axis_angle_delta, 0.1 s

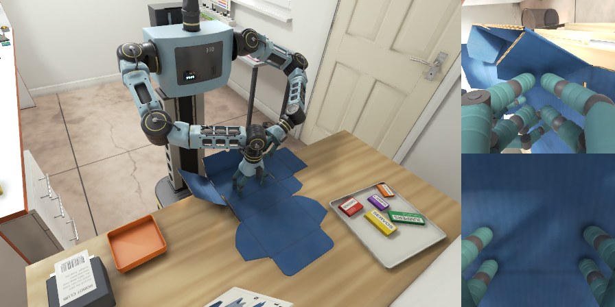R 492 1 796, 0 0 -100, -1 100 0, 85, tips 19 -51 131, 19 51 131, -19 51 131, -19 -51 131. L 397 106 836, 7 -84 -54, 11 55 -83, 4, tips 19 10 131, 19 -10 131, -19 -10 132, -19 10 131. Base. Camera 981 -432 1513, -62 43 -66, 53 85 5

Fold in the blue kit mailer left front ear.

right position: -0.1 -0.1 -0.8; rotation: -0.68 0.49 -0.54 0.4; gripper: 8.4; thumb: 0.0 0.1 0.0; index: 0.0 0.0 0.0; middle: 0.0 -0.1 0.0; ring: 0.0 0.1 0.0
left position: 2.0 5.2 2.1; rotation: -0.81 0.33 0.49 0.1; gripper: 0.5; thumb: 0.0 0.0 -0.1; index: 0.0 -0.1 0.0; middle: 0.0 0.0 -0.1; ring: 0.0 0.0 0.0
base: 0.0 0.0 0.0
